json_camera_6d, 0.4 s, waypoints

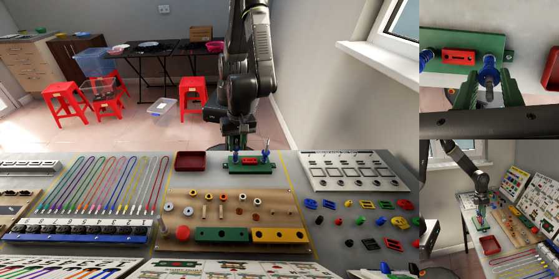R 96 26 667, 5 76 65, -99 12 -8, 28. Base. Camera 1318, -5 -76 -64
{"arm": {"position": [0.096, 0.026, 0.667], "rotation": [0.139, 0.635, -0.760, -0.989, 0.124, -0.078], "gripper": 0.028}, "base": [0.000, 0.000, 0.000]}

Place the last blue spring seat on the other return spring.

{"arm": {"position": [0.097, 0.043, 0.681], "rotation": [0.143, 0.632, -0.762, -0.989, 0.126, -0.080], "gripper": 0.000}, "base": [0.000, 0.000, 0.000]}
